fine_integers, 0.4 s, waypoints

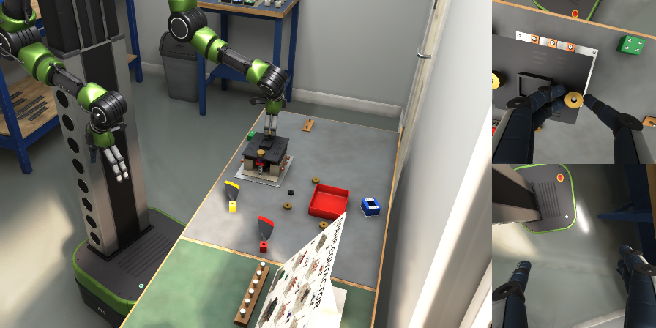R 176 -201 889, 4 -1 -100, 100 -5 4, 126, tips 0 -75 146, 12 74 147, -12 74 147. L 431 319 862, 1 -5 -100, -41 91 -5, 25, tips 0 22 145, 12 -21 146, -12 -20 146. Base. Camera 1186 -874 1732, -48 66 -58, 80 60 2
17557,-20092,88855,22496,21360,313,12610,0,-7487,14558,1151,7367,14672,-1152,7367,14672,43097,31920,86173,-6581,30675,-839,2534,0,2151,14465,1152,-2142,14596,-1152,-2044,14598,0,0,0

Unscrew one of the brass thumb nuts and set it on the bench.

17483,-20014,88818,22527,21390,371,12610,0,-7483,14560,1152,7361,14675,-1151,7361,14675,43257,32039,85973,9105,30260,-665,2239,0,2376,14521,1151,-1634,14649,-1152,-1483,14686,-23,4,-1
